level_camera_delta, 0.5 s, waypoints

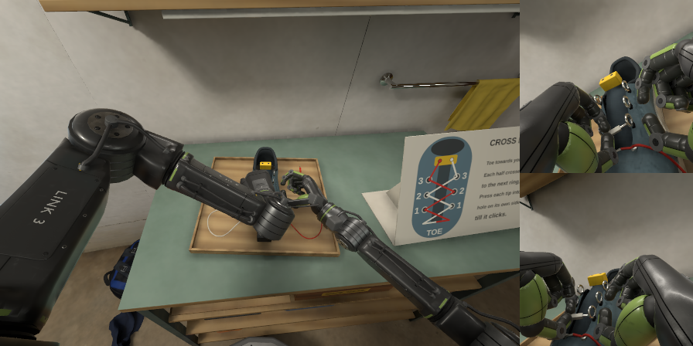R 57 476 413, -88 33 34, 12 -53 84, 3, tips 17 34 106, 18 60 108, 6 43 74, -10 40 66, -22 39 59. L 4 484 404, -5 91 41, 24 41 -88, 0, tips 17 -37 107, 19 -53 108, 7 -45 63, -11 -43 56, -22 -41 52. Base. Camera 573, 0 71 71, 100 0 0

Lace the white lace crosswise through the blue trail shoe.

R495506501500500500499t500500500i499500499m500500499r500500499l500500500 L502499501500500500501t501488493i502510493m500500502r500500500l501500500 B500500500
